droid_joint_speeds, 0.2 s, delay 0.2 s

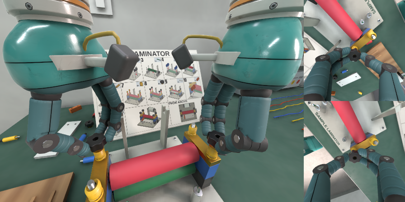R joints 131 49 -123 128 106 -45 96, 325 -106 144, 0 0 -100, 99 -17 0, 18, tips 0 -19 145, 12 15 146, -12 18 147. L joints 84 50 -68 128 -93 92 -113, 323 91 142, 1 1 -100, -88 47 0, 19, tips 0 21 145, 12 -15 146, -12 -15 146. Torso joints 481. Base. Head 0 26. Camera 200 0 267, 90 0 -44, 0 -100 0

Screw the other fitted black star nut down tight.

[0.31, -0.21, -0.31, 0.00, 0.25, 0.28, 1.87, 0.97, 0.000, 0.000, 0.000, 0.000, 0.000, 0.000, 0.000, 0.000, 0.000, 0.04, 0.01, 0.02, 0.03, 0.02, 0.02, 0.03, 0.97, 0.000, 0.000, 0.000, 0.000, 0.000, 0.000, 0.000, 0.000, 0.000, -0.007, 0.000, 0.000, 0.00, 0.00, 0.00]
